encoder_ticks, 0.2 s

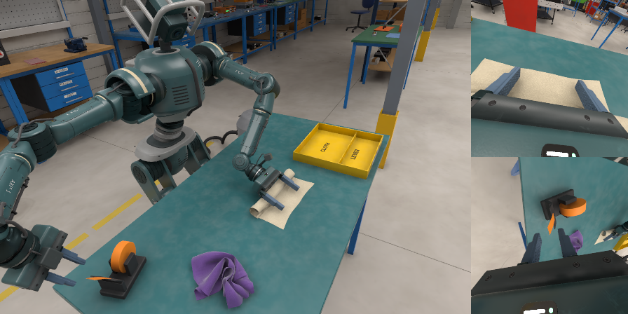R joints 71 89 -73 50 -67 100 -54, 311 -654 165, 7 42 -90, -31 87 38, 34. L joints 84 -8 -138 83 -164 76 136, 547 -40 20, 93 -4 -38, -4 -100 0, 110. Torso joints 412. Base. Camera 846 -793 693, -48 70 -53, 84 54 -5
2855,3059,1212,2622,1291,3187,1432,34,3003,1954,478,2994,177,2907,3591,110,412,0,0,2048

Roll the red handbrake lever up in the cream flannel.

2854,3060,1212,2623,1292,3186,1432,34,3044,1950,473,3035,202,2921,3602,110,412,0,0,2048
